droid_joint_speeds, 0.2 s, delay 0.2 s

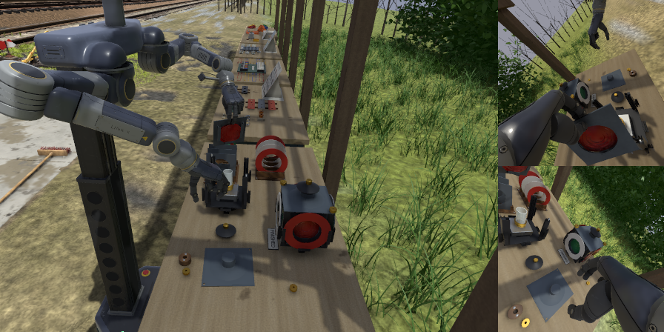R joints 96 101 -116 119 99 -26 -18, 365 -318 301, 0 -1 -100, 87 50 0, 58, tips 15 10 124, 24 83 125, 6 83 125, -10 40 66, -21 39 59. L joints 71 93 -97 118 105 -42 -24, 396 139 364, 5 -9 -99, -44 89 -10, 0, tips 15 -42 122, 24 -52 125, 6 -57 127, -10 -43 56, -22 -42 51. Torso joints 819. Base. Camera 480 -1100 841, 0 87 -48, 100 2 5

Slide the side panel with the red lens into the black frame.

[-0.03, -0.03, -0.06, -0.02, -0.06, 0.04, 0.03, 0.40, 0.000, 0.000, 0.000, 0.000, 0.000, 0.000, 0.000, 0.000, 0.000, 0.000, 0.000, 0.000, 0.000, 0.000, 0.000, -0.19, -0.27, 0.08, -0.41, 0.36, -0.56, -0.96, 1.00, 0.000, 0.000, 0.000, 0.000, 0.000, 0.000, 0.000, 0.000, 0.000, 0.000, 0.000, 0.000, 0.000, 0.000, 0.000, 0.017, 0.000, 0.000, 0.00]
